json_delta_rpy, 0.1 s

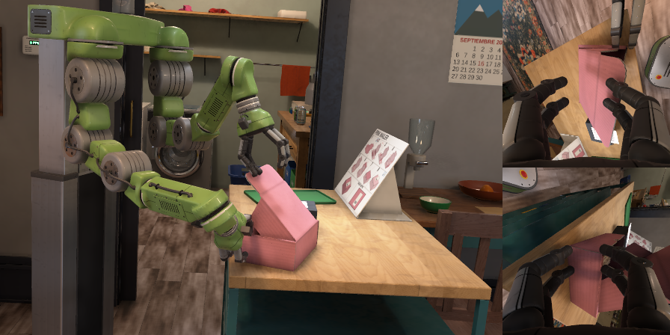R 476 -142 908, -7 85 -53, -5 52 85, 39, tips 18 -28 146, 18 28 147, -18 32 147, -18 -28 146. L 509 -53 1092, 41 0 -91, -91 0 -41, 57, tips 18 36 147, 18 -36 147, -18 -36 147, -18 36 147. Base. Camera 976 -1470 1364, -34 92 -18, 93 35 6

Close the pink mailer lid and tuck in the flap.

{"right": {"middle": {"middle_x": 0.0, "middle_y": -1.6, "middle_z": 0.2}}, "left": {"position": {"x": -5.4, "y": -0.3, "z": -6.0}}}
